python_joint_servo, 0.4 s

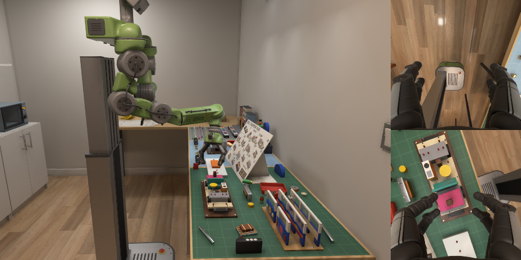R joints -25 -19 80 31 116 133 -8, 426 -104 942, -11 -34 -94, -95 32 0, 67, tips 18 -42 146, 18 42 147, -18 42 146, -18 -42 147. L joints 92 -26 64 78 69 -159 158, 66 549 1005, 0 -1 -100, 100 1 0, 126, tips 18 74 147, 18 -74 147, -18 -74 147, -18 74 147. Torso joints 830. Base. Camera 275 -1317 1407, 6 97 -24, 100 -6 0
right.servo_j([-0.432, -0.337, 1.392, 0.537, 2.019, 2.325, -0.134])
right.gripper.move(0.067)
right.move_thumb(0.018, -0.042, 0.146)
right.move_index(0.018, 0.042, 0.147)
right.move_middle(-0.018, 0.042, 0.146)
right.move_ring(-0.018, -0.042, 0.147)
left.servo_j([1.609, -0.449, 1.117, 1.365, 1.210, -2.767, 2.756])
left.gripper.move(0.126)
left.move_thumb(0.018, 0.074, 0.147)
left.move_index(0.018, -0.074, 0.147)
left.move_middle(-0.018, -0.074, 0.147)
left.move_ring(-0.018, 0.074, 0.147)
torso.move(0.830)
base.move(0.000, 0.000, 0.000)

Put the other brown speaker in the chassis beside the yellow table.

right.servo_j([-0.439, -0.333, 1.391, 0.533, 2.014, 2.330, -0.130])
right.gripper.move(0.068)
left.servo_j([1.610, -0.434, 1.107, 1.356, 1.208, -2.763, 2.751])
base.move(0.001, -0.001, 0.000)
